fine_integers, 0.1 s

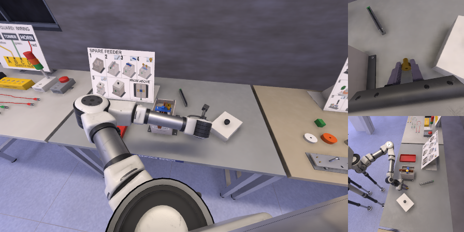R 640 -230 28, 64 -24 -73, -35 -94 0, 24. Base. Camera 246 -17 582, 64 -14 -75, -22 -98 0
64035,-23007,2834,27618,-5000,10932,2431,0,0,0

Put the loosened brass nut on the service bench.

63526,-22707,3347,28547,-5150,8890,1472,-2,7,0
